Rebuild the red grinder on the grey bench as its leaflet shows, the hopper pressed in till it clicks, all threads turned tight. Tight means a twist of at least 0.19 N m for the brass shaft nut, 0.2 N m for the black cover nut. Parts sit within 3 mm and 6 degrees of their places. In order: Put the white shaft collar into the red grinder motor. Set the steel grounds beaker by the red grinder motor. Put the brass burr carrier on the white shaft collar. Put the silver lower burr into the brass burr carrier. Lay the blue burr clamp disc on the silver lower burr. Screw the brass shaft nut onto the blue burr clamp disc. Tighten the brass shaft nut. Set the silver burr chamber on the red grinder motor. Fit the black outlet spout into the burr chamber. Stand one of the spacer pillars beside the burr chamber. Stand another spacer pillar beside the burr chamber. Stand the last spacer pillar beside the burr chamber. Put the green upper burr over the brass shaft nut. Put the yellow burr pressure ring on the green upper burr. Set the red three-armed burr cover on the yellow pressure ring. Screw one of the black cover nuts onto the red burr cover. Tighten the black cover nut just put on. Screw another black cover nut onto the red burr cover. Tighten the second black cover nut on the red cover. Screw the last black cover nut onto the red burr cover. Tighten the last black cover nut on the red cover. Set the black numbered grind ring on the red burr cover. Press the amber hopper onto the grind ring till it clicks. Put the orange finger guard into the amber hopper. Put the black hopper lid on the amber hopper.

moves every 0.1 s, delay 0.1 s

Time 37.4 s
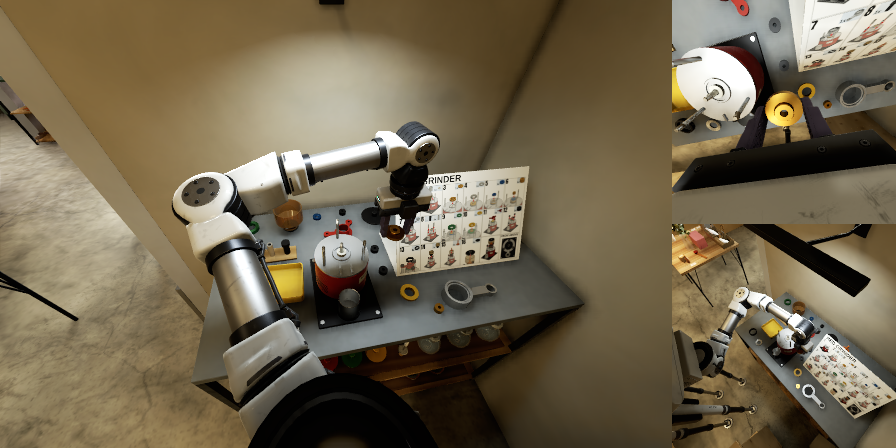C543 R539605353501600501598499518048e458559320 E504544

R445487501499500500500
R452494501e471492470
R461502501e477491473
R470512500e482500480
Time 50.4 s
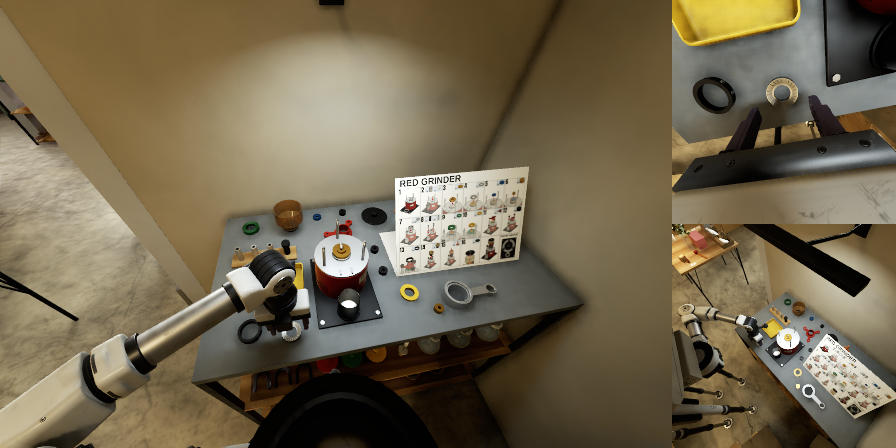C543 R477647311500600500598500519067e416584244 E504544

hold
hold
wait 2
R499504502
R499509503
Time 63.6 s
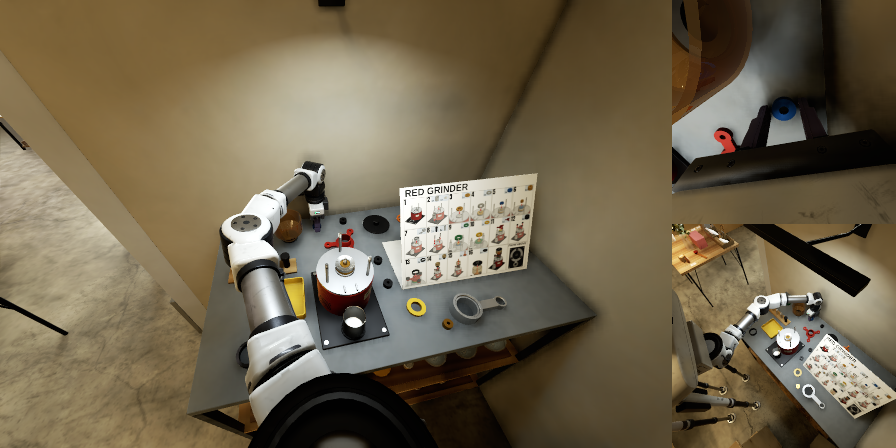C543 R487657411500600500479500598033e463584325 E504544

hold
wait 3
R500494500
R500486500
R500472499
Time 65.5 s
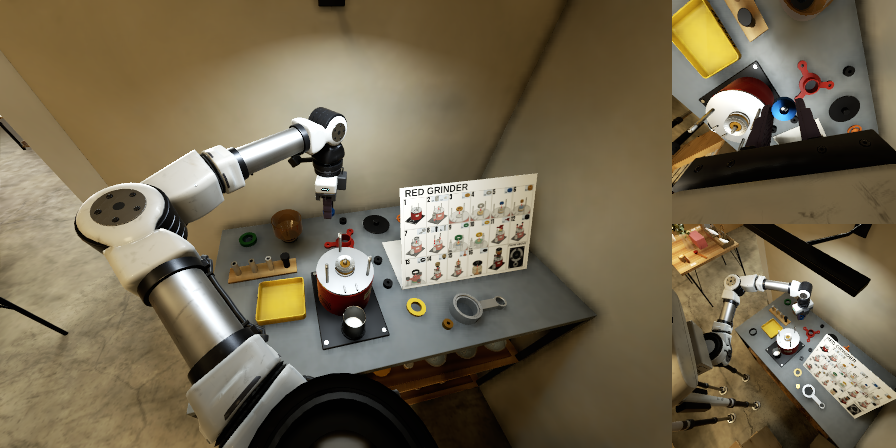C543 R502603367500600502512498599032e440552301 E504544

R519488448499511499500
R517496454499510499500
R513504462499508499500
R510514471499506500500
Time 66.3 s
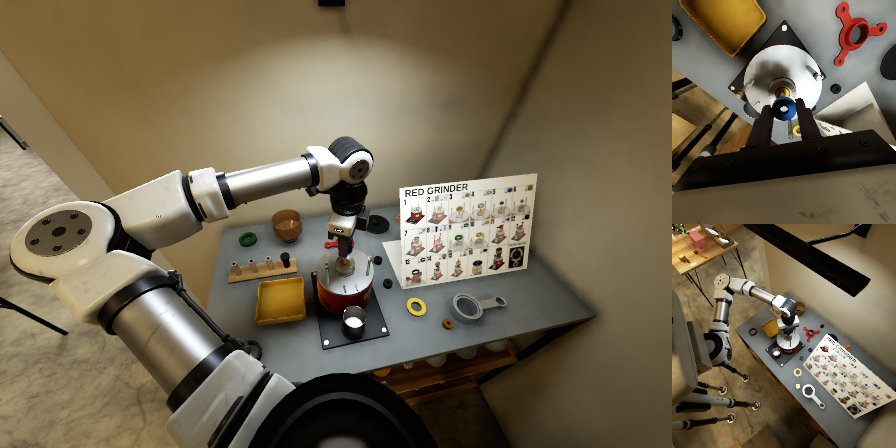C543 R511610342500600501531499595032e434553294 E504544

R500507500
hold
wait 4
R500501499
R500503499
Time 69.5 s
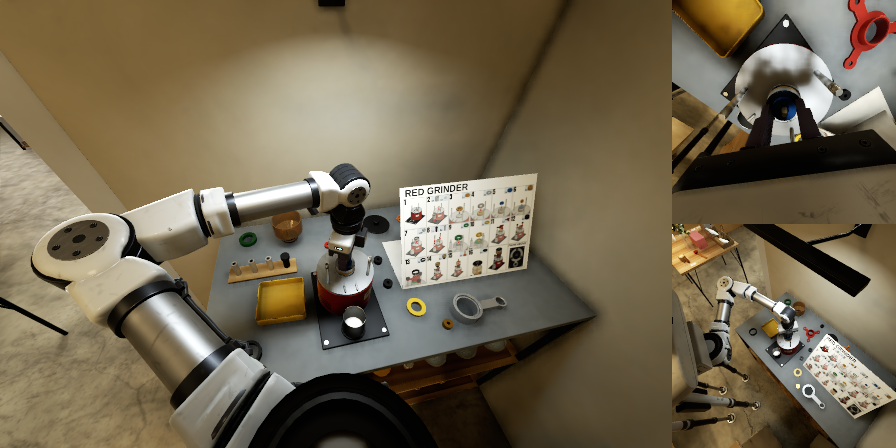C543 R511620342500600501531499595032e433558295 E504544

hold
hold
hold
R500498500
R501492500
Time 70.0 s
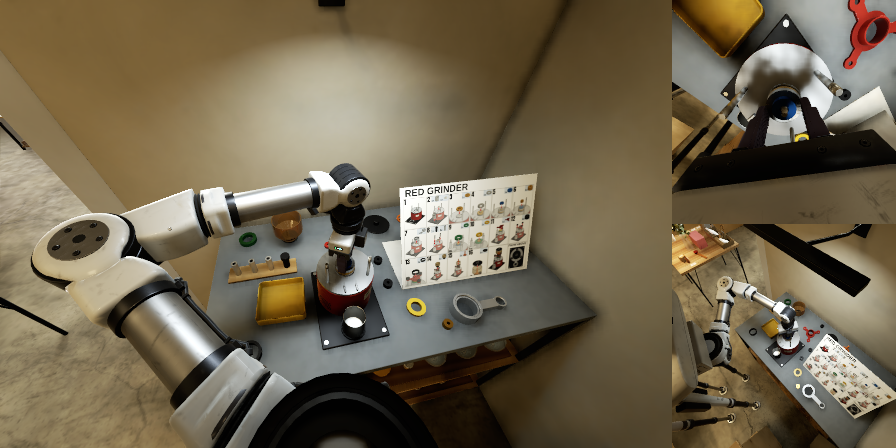C543 R511620341500600501531499595045e433558295 E504544

R504482499500499500500
R511470496500495500500
R523465493500488500500
R541471488500479500500e525477521
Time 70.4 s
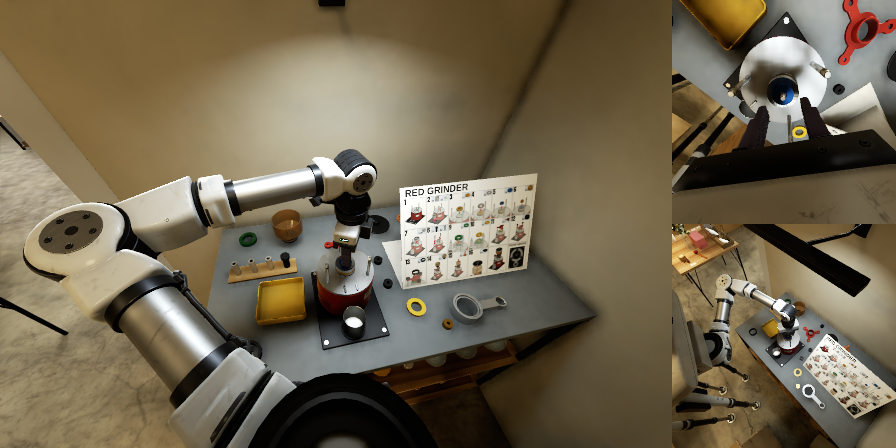C543 R516609340501600501523499597045e436551296 E504544

R555484484500473501500e533488534
R561497481500470501500e540495540
R562506481500469500500e544501541
R563510480500468500500e549502540
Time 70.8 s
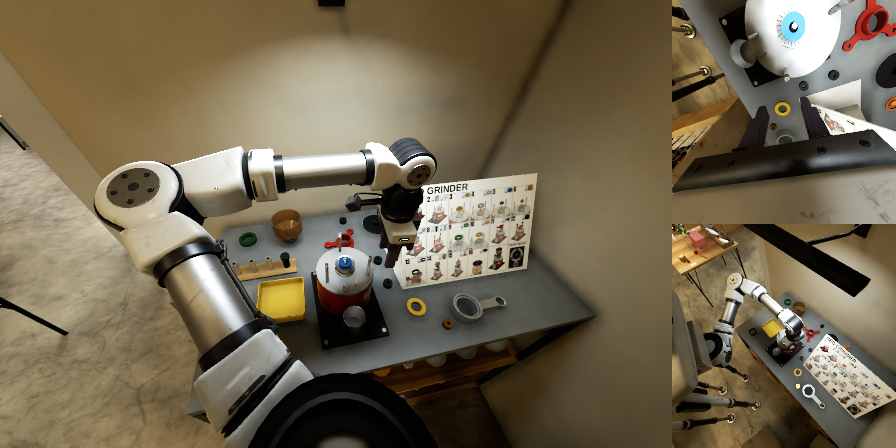C543 R537606333499600501486499599045e448548308 E504544

R563514480500468500500e554508539
R561520481500469500500e557505533
R556527483500471499500e555501525
R548533485500475499500e549503519
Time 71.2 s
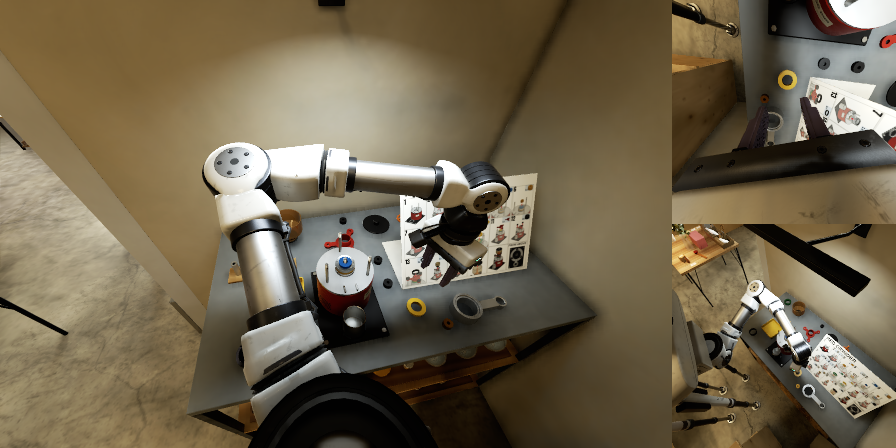C543 R566615324499600500440499580045e477549326 E504544

R537538488500481499500e540512516
R526542492500486499500
R518543495500490499500
R512543496501494499500
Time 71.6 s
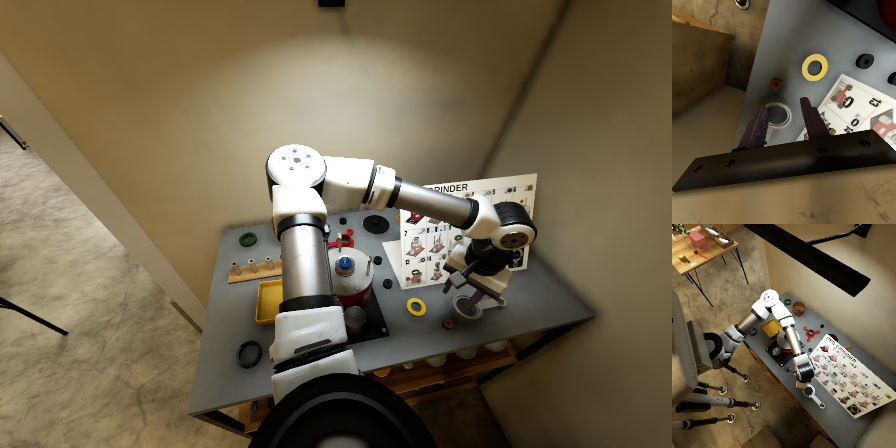C543 R579632320499600500424500565045e492555332 E504544

R507540498501496499500
R503532499
R501521500
R501511500500500500500
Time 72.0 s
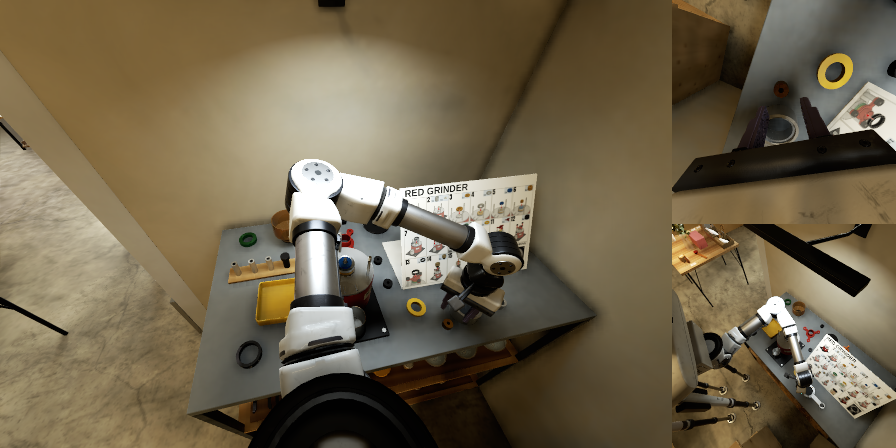C543 R581645320500600500421500562045e496562334 E504544

R500505500
hold
hold
hold
hold
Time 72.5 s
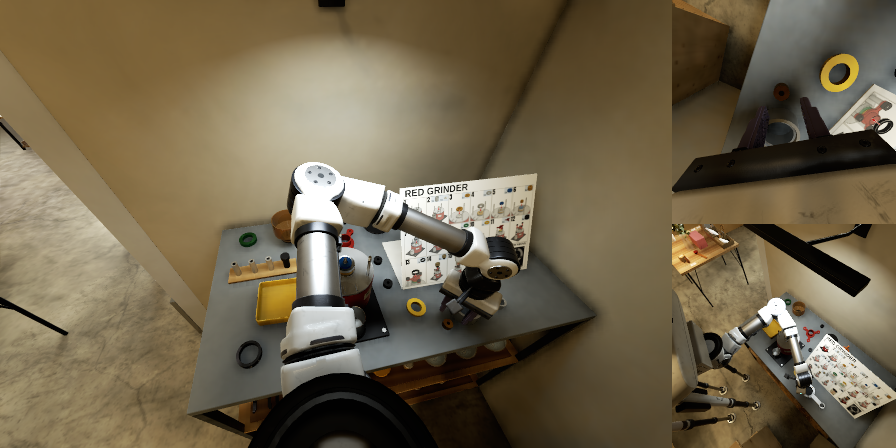C543 R581647320500600500421500562045e496563334 E504544

hold
R498504498500500500497
R497509495
R496517494
R496522494
R497520496
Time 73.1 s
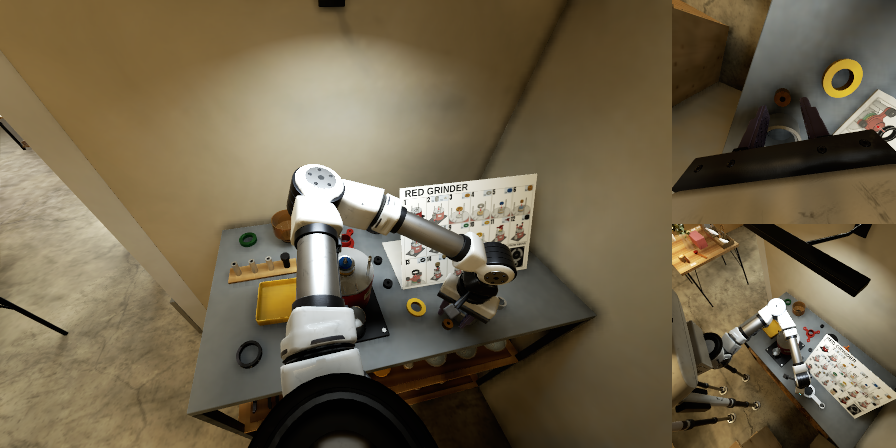C543 R580652318500600500421500562042e496566335 E504544

R499513498
R500507499
hold
hold
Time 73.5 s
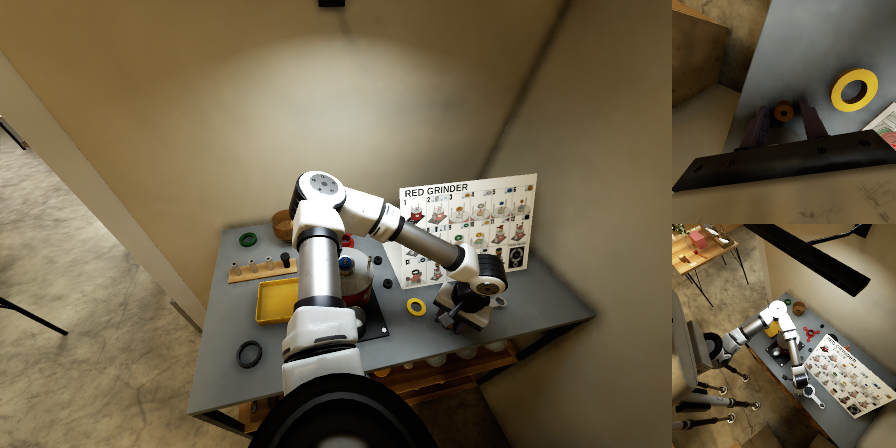C543 R580657317500600500421500562042e497568335 E504544

hold
R500500501500500500471
hold
R500500500
hold
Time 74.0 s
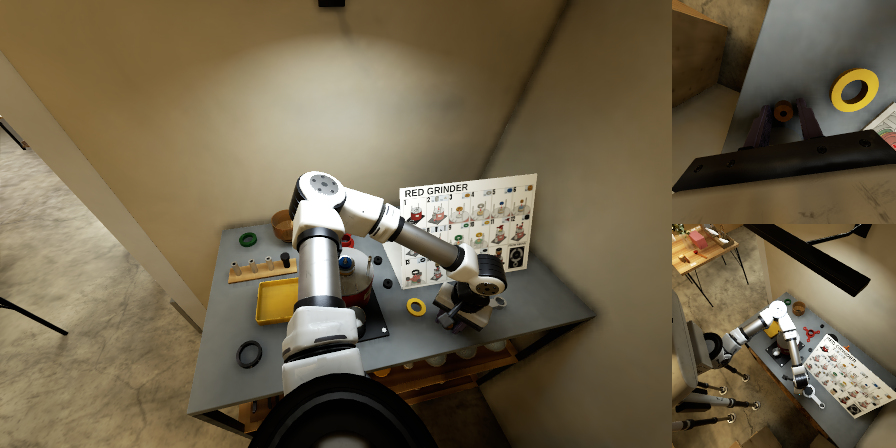C543 R580657317500600500421500562028e496568335 E504544

hold
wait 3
R500493500
R500484500
R499470501500499500500
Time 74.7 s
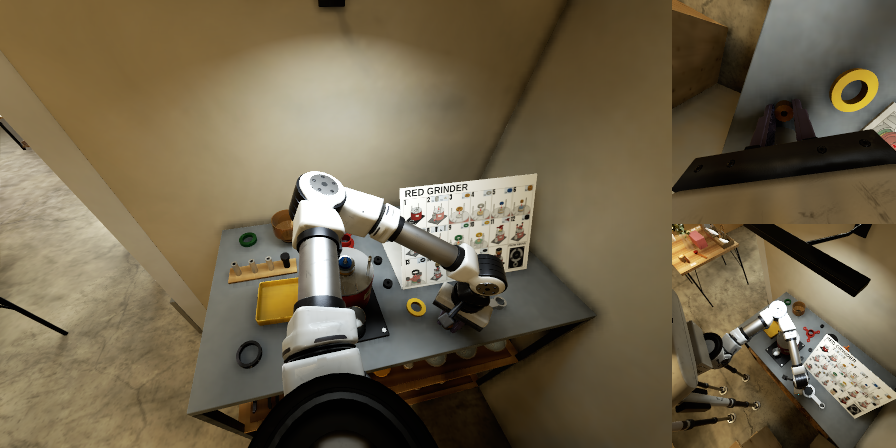C543 R580656317500600500421500562024e496567335 E504544

R497457502500497500500
R490445504500492500500
R483440506499486500500
R473442510499478500500
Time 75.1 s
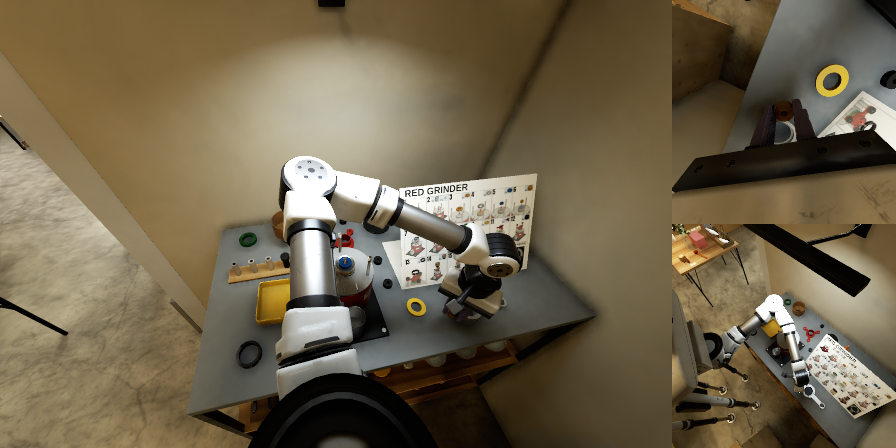C543 R576636318500600501417500555024e488554331 E504544

R464447513499470500500e454486482
R456457516500464500500e448494479
R450467518500459500500e447501476
R447474519499457501500e450503474
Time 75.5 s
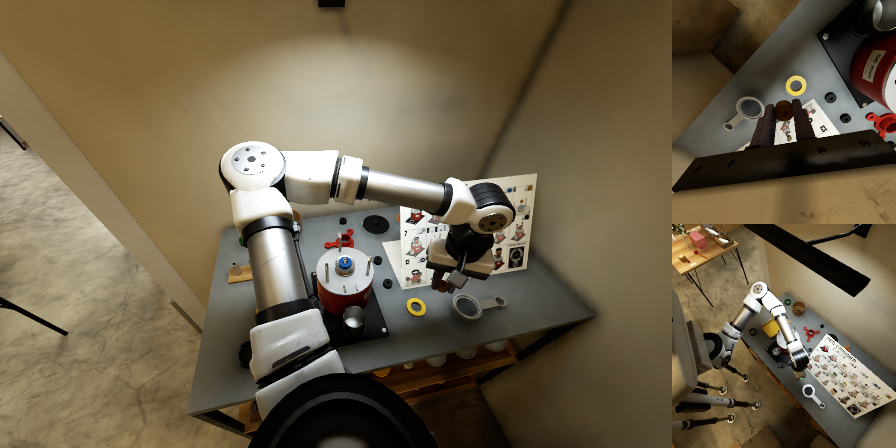C543 R561615324501600500401501513023e467549322 E504544

R447478519499457501500e452497469
R447479520500457500500e457490464
R447480519500457500500e460502467
R449482519500458501500e465504469
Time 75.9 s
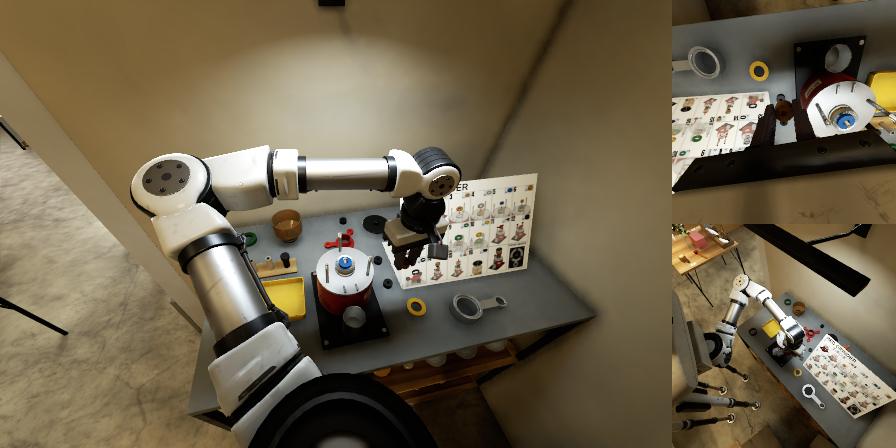C543 R538605332501600501412502452023e448548308 E504544

R451488518500460501500e471499468
R456496516500465501500
R463505513500471500500
R473517510500478500500
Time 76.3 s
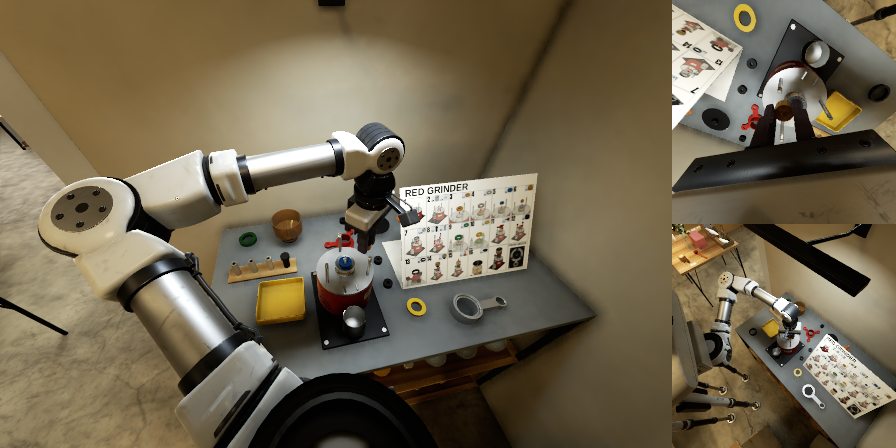C543 R518601339501600501450501413023e437548295 E504544

R481525507500485501500
R490525504500492501500
R495520501500496500500
R499513500
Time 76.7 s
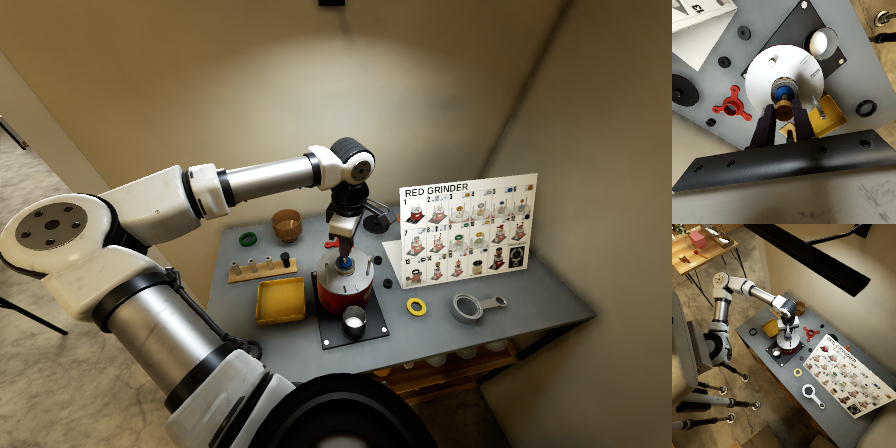C543 R511610342500600501468501405023e435551293 E504544

R500507500
R500503500
R500501500
hold
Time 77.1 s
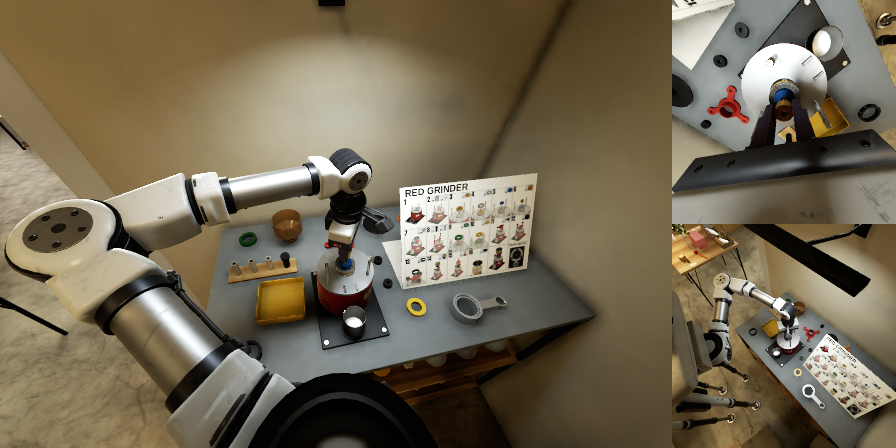C543 R511613342501600501469501405023e434551293 E504544

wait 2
R500501500
R500503500
R500504499
R500505499
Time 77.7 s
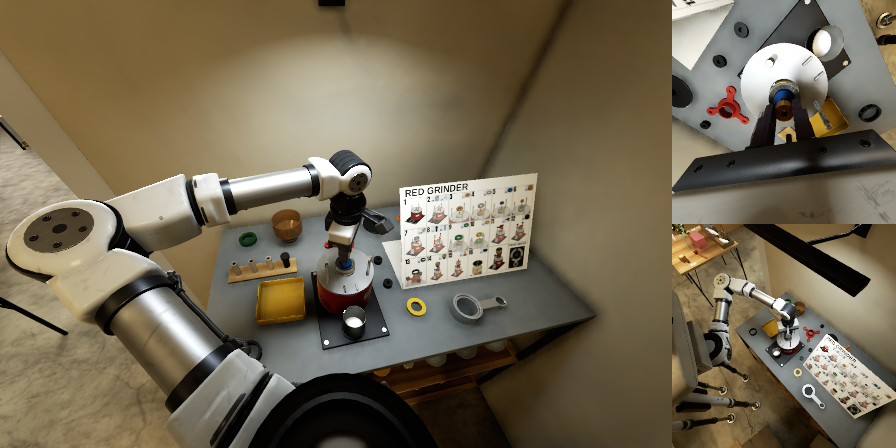C543 R511614342501600501469501405023e434552293 E504544

R500505500
R500505500
R500504500
R500505500
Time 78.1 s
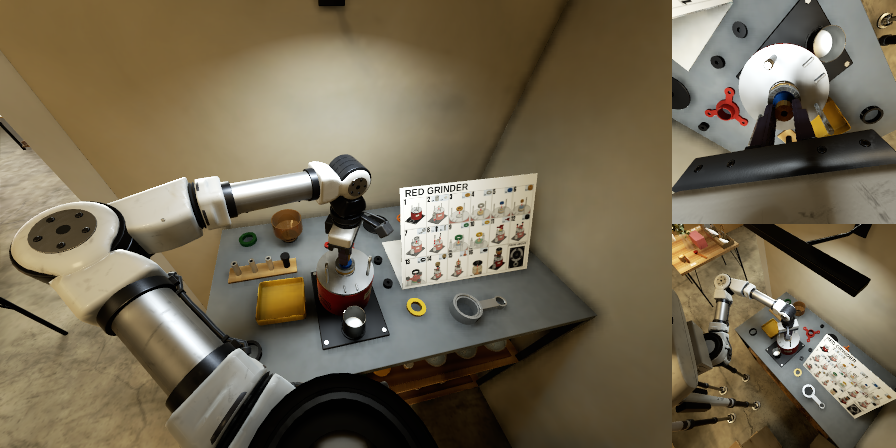C543 R511616341501600501469501405023e434552294 E504544

R500505500
R500505500
R500500500
hold
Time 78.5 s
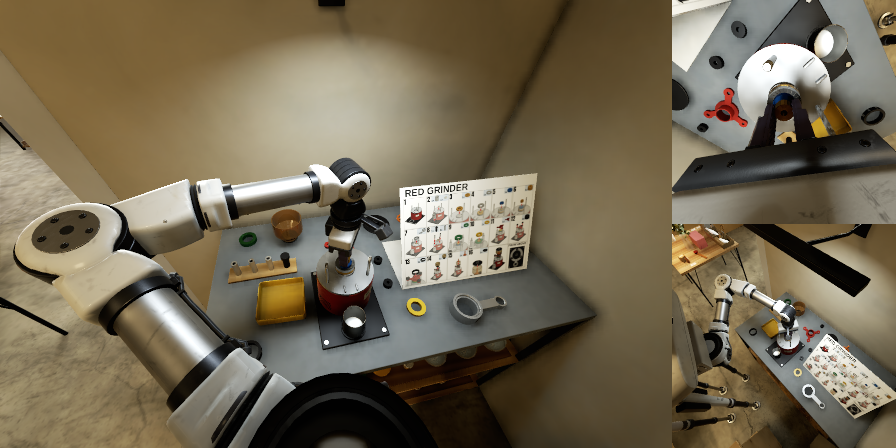C543 R511618342501600501469501405023e434553294 E504544

hold
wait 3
R500500500500502500505
R500500500500512500500
R500500500500524500500
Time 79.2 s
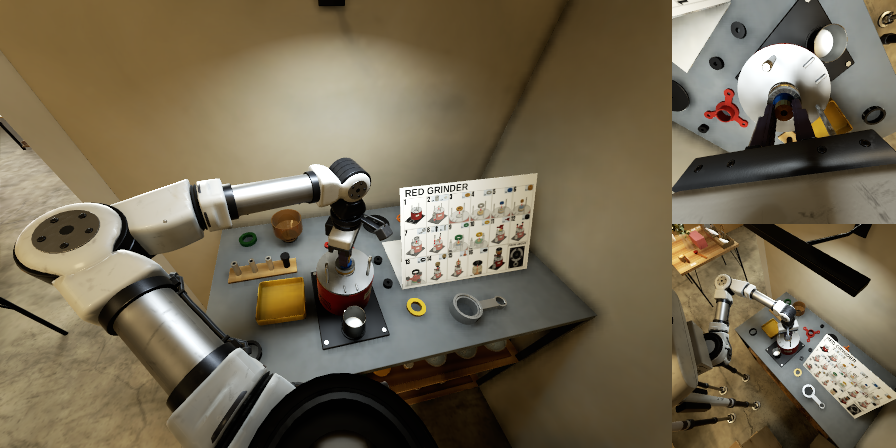C543 R511618342501600501463501407023e434554294 E504544

R500500500500539500500
R500500500500550500500
R500500500501556500500
R500500500501557500500
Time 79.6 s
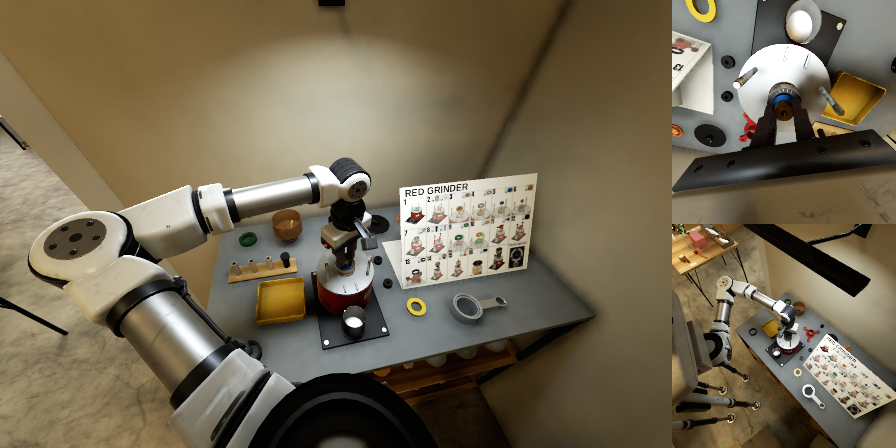C543 R511618341500600501419501442023e433557295 E504544

R501500500500557500500e498518504
R501500500500557500500
R501500500500557500500
R501500500500556500500
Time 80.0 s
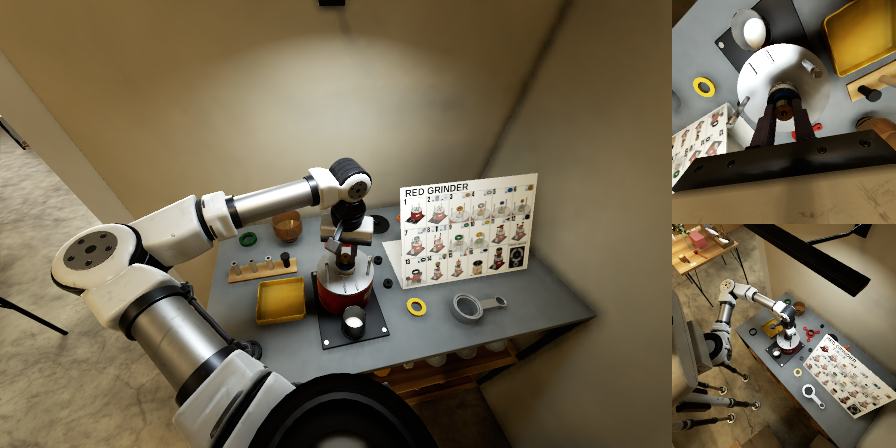C543 R511618341500600501405500531023e433565296 E504544

R501500499500556500500
R501500499500557499500
R501500499500557499500
R501500499500557500500
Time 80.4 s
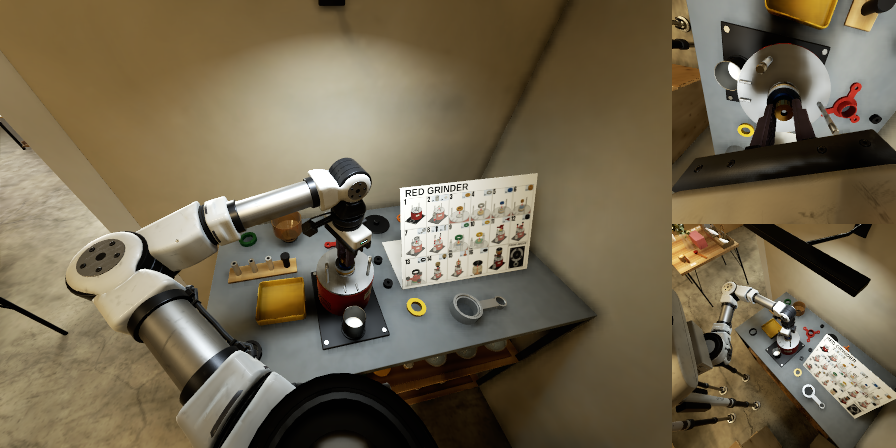C543 R511618341500600501449499586023e433568297 E504544

R501500499500557500500
R501500499500557500500
R501500499500557499500
R501500499500557500500e501496500
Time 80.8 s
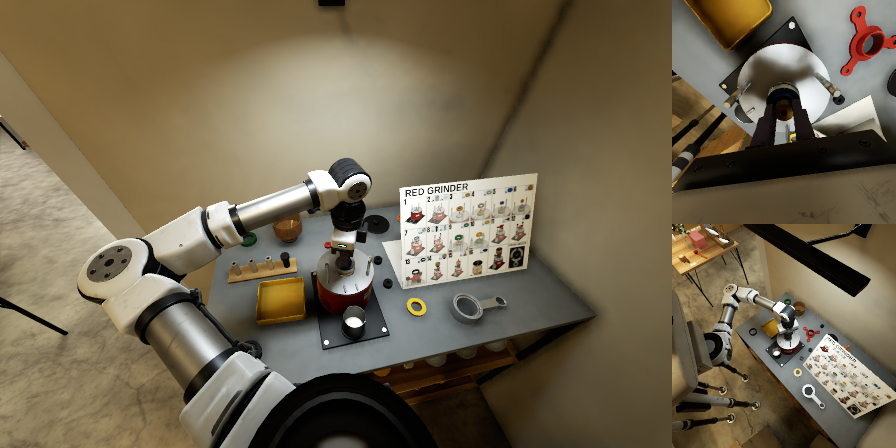C543 R511618342500600501539499592023e433573298 E504544

R501500499500557500500
R501500499500557500500
R500500499500557500500
R500500500500557500500e501501501
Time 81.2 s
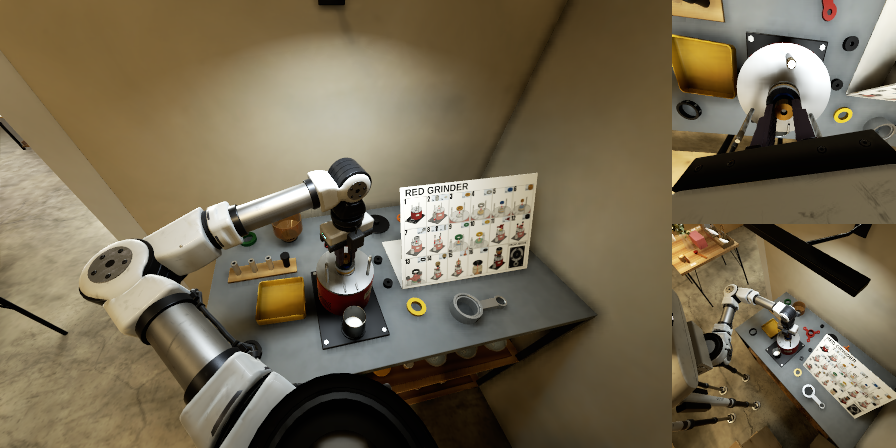C543 R511617341500600501591499543023e433573298 E504544

R500500500500557500500e501489499
R500500500500557500500
R501500500500557500500
R501500500500553500500
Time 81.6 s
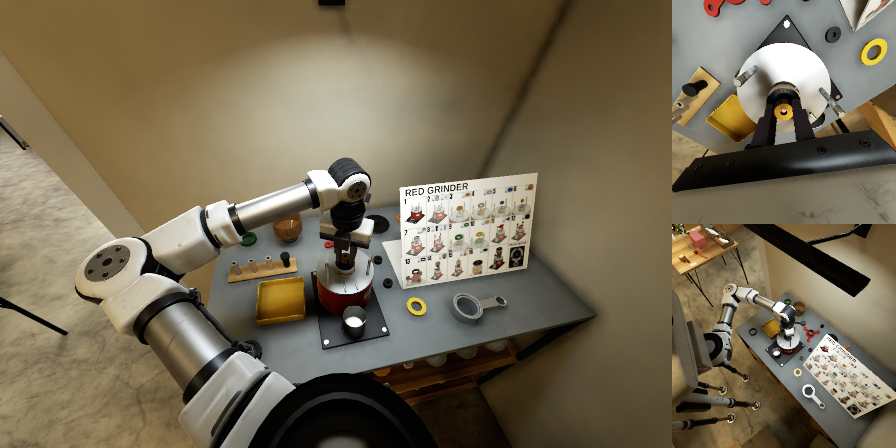C543 R511617341500600501588500452023e433573298 E504544

R501500500500534500500
R501500500500513500500
hold
hold
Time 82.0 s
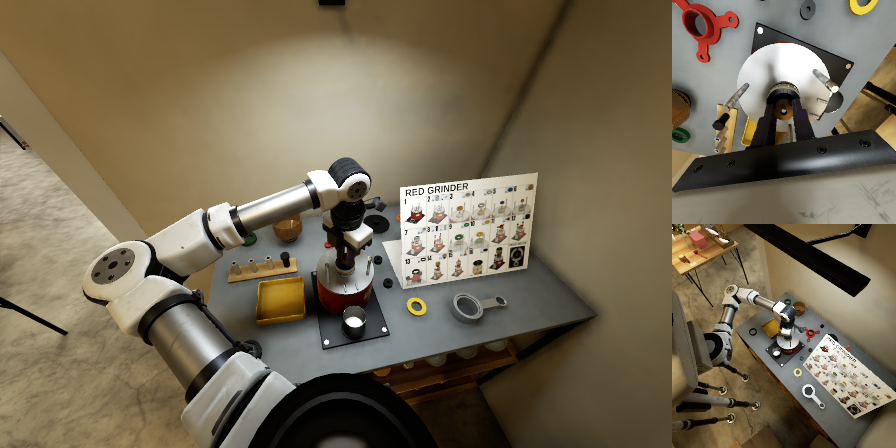C543 R511618341500600501569500428023e433574298 E504544

R501500500500500500511
R501500500500499500500
R502500500500497500500
R502500501500494500500
R501500501500485500500
R500500500500474500500
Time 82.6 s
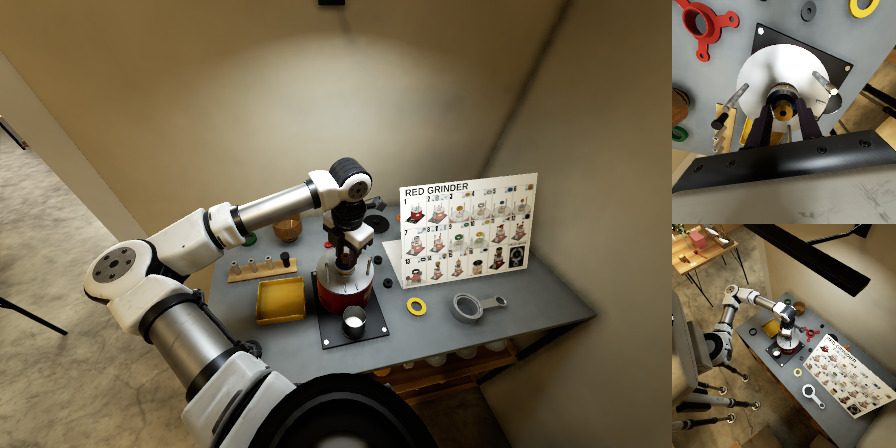C543 R511618342500600501574500433034e433573299 E504544

R500500500500461500500
R500500500500450500500
R499500500500445500500
R499500500500444500500
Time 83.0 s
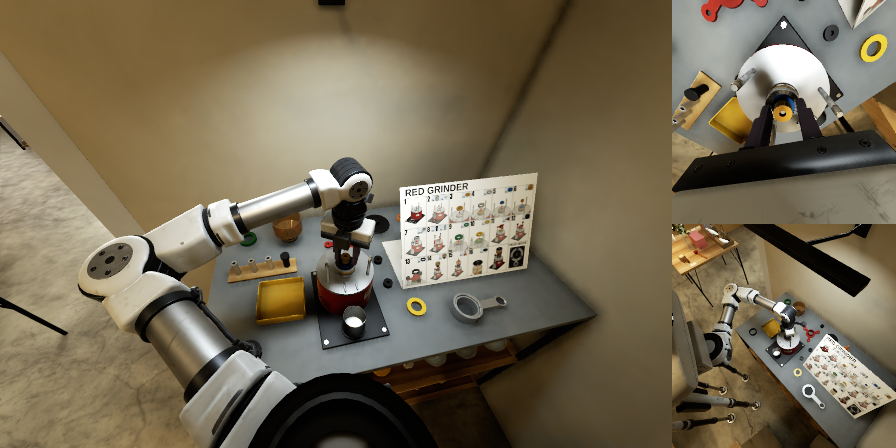C543 R511618342500600501599500487034e433570298 E504544

R500500500500443500500
R500500500500443499500
R500500500500444500500
R499500500500444500500
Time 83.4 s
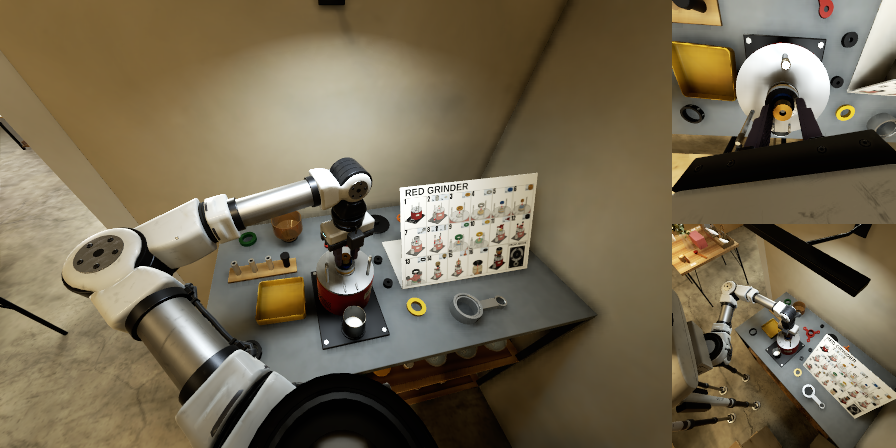C543 R511618342501600501577499564034e433564297 E504544

R500500500500444500500
R500500500500444500500
R500499500500444500500
R500500500500443499500
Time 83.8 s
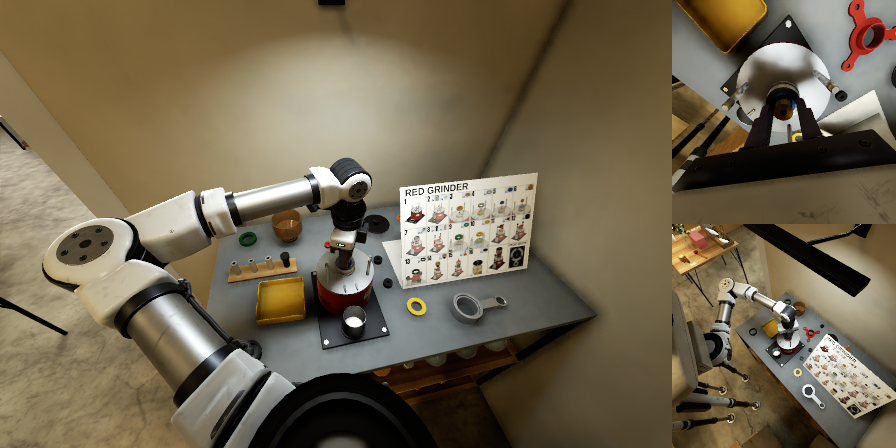C543 R511618342500600501516499599034e433560296 E504544

R500500500500443499500
R500500500500444500500
R500500500500444500500
R500500500500444500500e503485497
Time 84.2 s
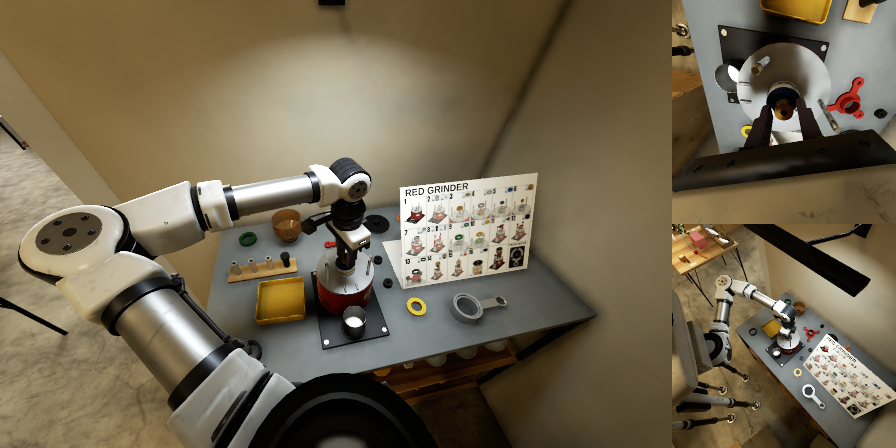C543 R511618342500600501430500572034e435551294 E504544

R500499500500444500500e502492499
R500500500500444500500e499503501
R500500500500444500500
R500500500500444500500e500495498
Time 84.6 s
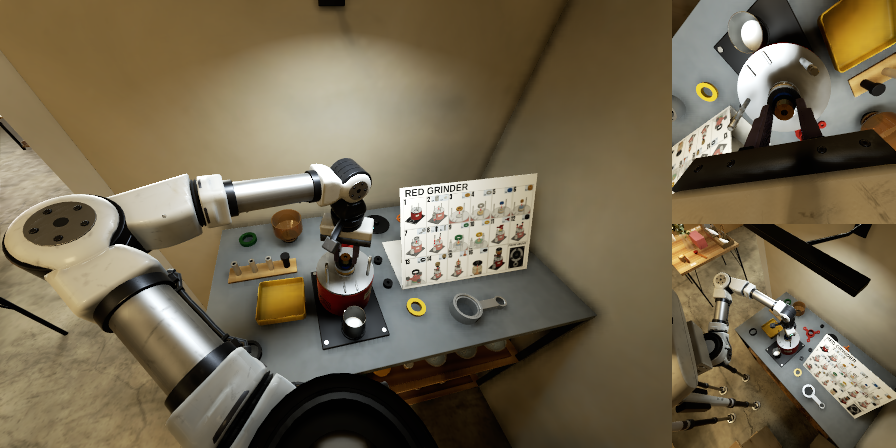C543 R511618342500600501400500498034e435550294 E504544

R500500500500443500500e499502500
R500500500500443500500
R500500500500444500500e500500500
R500500500500444500500e498504500
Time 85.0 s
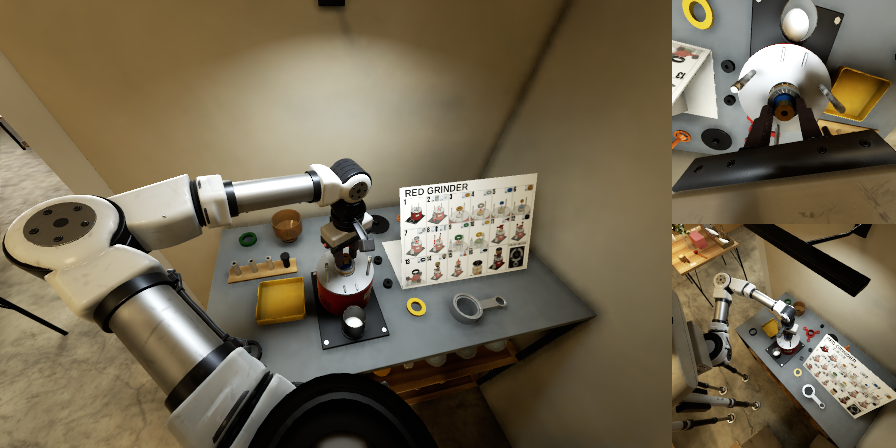C543 R511618342500600501434501425034e435549293 E504544

R500500500500444499500
R499500501500448500500
R500500500499467500500
R500500500500487500500
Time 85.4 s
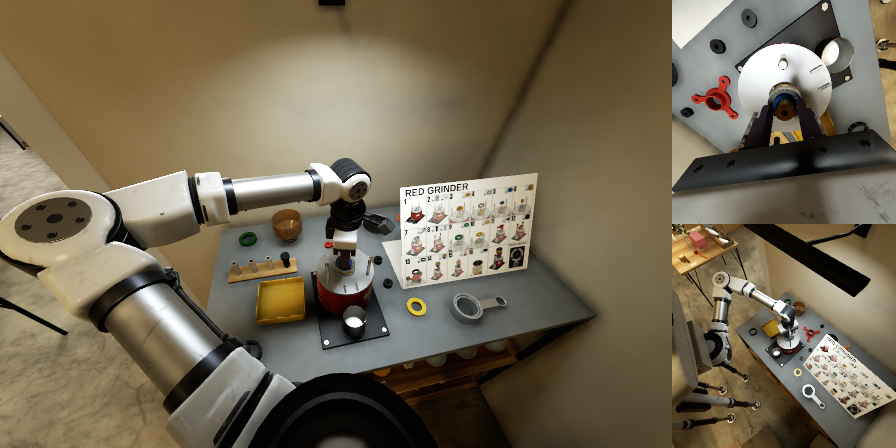C543 R511618342500600501504501400034e436546293 E504544

R500500500
R500500500500500500500
R500500500500501500486
hold
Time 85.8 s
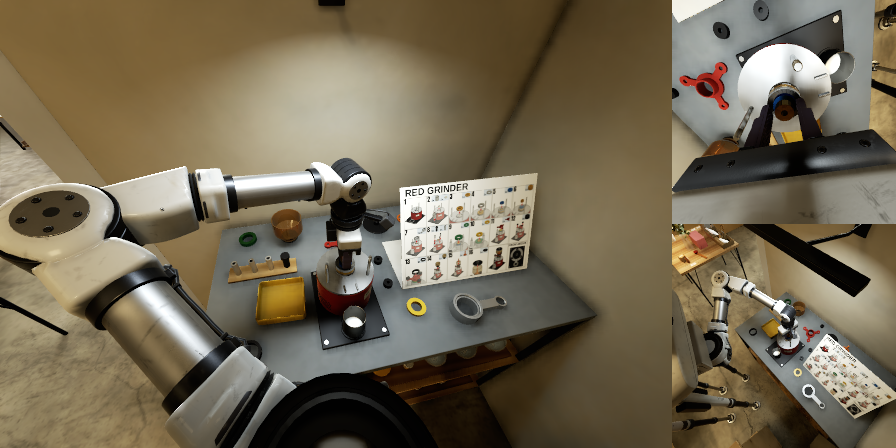C543 R511618342500600501509501400034e436546293 E504544

R500500500500501500500
R500500500500503500500
R500500500500506500500
R500500500500514500500
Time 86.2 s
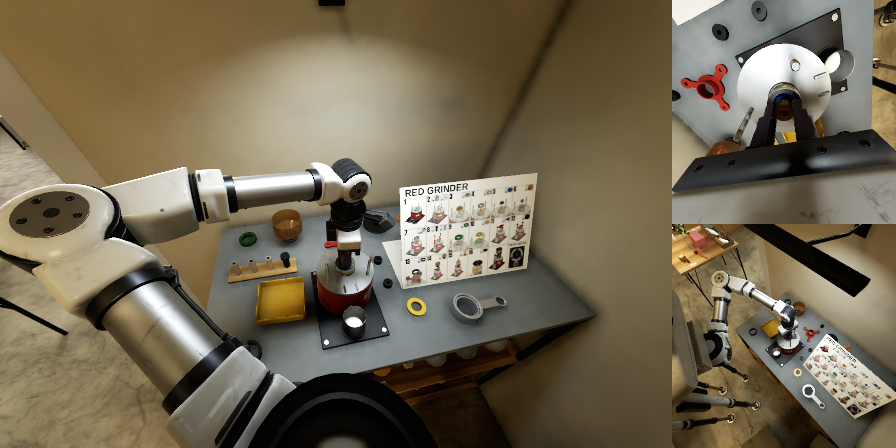C543 R511618342500600501506501400023e436546293 E504544

R500500500500525500495e496511502
R500500500500539500500
R500500500500550500500
R500500500500555500500
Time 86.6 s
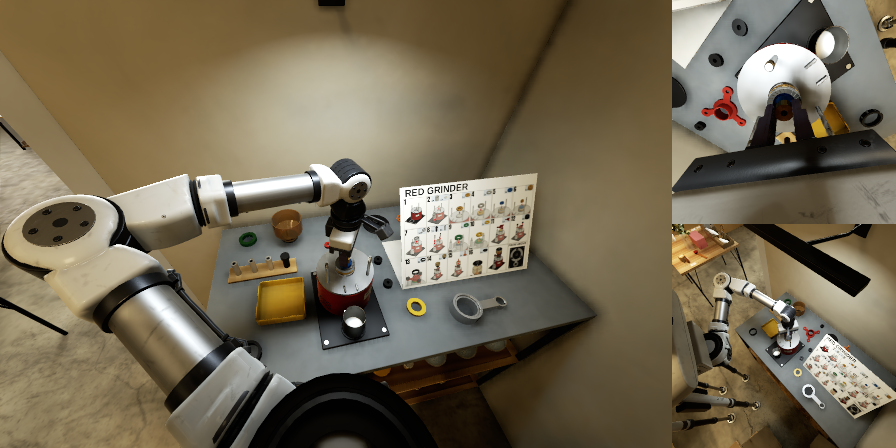C543 R511618341500600501454501411023e435551294 E504544

R500500500500556500500
R500500500500556500500e497518504
R501500500500556500500
R501500500500556500500
